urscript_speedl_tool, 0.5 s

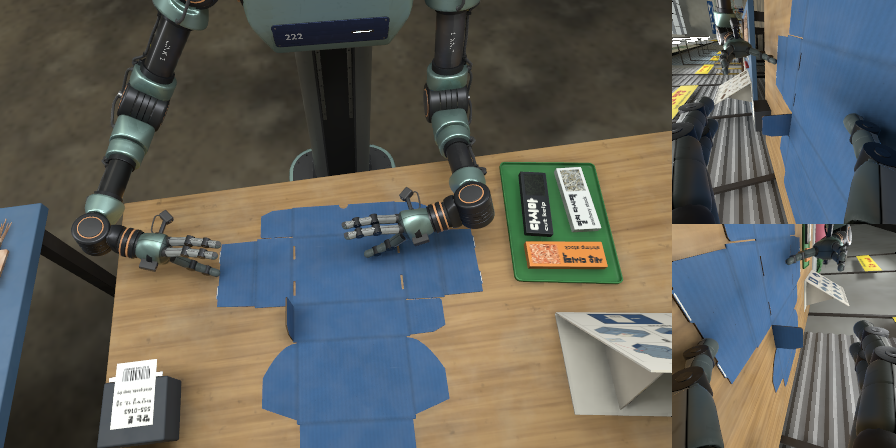R -299 839 334, 95 28 -16, 27 -96 -4, 126, tips 0 -74 146, 12 74 147, -12 74 147. L 10 842 371, -94 30 -18, 30 95 4, 126, tips 0 69 147, 12 -74 147, -12 -74 147. Base. Camera 922, -5 90 44, 100 5 0

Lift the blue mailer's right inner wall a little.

speedl(in_tool([0.002, 0.056, 0.006, 0.10, 0.00, 0.00]), a=5) # right
rq_move(0) # right
set_thumb([0.000, 0.000, 0.000]) # right
set_index([0.000, 0.000, 0.000]) # right
set_middle([0.000, 0.000, 0.000]) # right
speedl(in_tool([0.000, 0.000, 0.000, 0.00, 0.00, 0.00]), a=5) # left
rq_move(0) # left
set_thumb([0.000, 0.000, 0.000]) # left
set_index([0.000, 0.000, 0.000]) # left
set_middle([0.000, 0.000, 0.000]) # left
set_base([0.000, 0.000, 0.000])
